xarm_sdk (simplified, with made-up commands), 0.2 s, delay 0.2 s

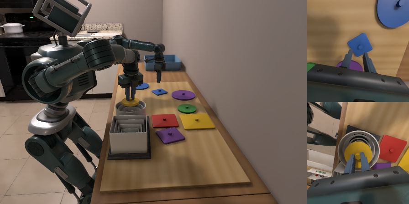R 331 -7 175, -10 11 -99, 76 65 0, 16. L 426 454 108, 0 -1 -100, 10 100 -1, 32. Base. Camera 570 -1016 625, -11 90 -42, 99 12 0
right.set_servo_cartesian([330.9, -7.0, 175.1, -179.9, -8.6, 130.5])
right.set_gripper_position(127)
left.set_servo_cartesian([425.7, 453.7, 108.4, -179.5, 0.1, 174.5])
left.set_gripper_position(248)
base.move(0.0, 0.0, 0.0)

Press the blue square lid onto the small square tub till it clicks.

right.set_servo_cartesian([331.0, -7.2, 175.4, -179.9, -8.6, 130.5])
right.set_gripper_position(63)
left.set_servo_cartesian([428.9, 464.1, 85.4, -180.1, 0.1, 174.5])
base.move(-0.1, 0.0, 0.0)
